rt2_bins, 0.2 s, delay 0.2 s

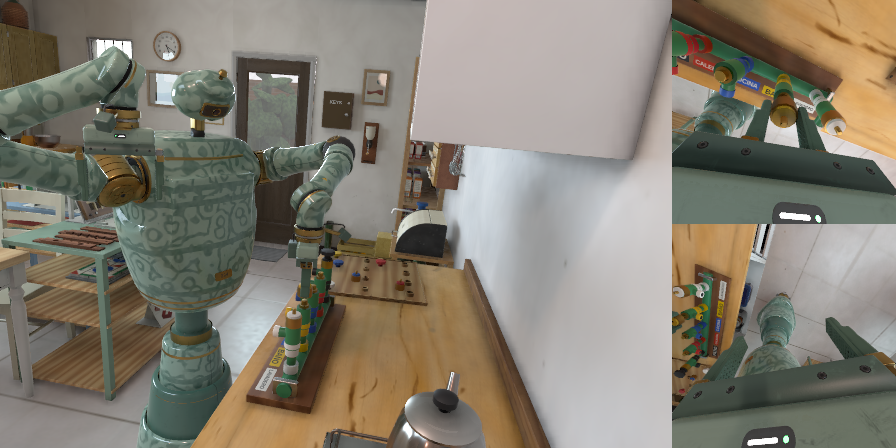R 252 -331 442, 0 0 -100, -50 -87 0, 110. L 449 -15 214, 0 0 -100, 59 -81 0, 35. Base. Camera 999 -735 619, -53 80 -26, 82 57 8

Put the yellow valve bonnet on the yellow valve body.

0 128 128 128 128 128 128 0 128 128 120 128 128 128 197 128 128 128
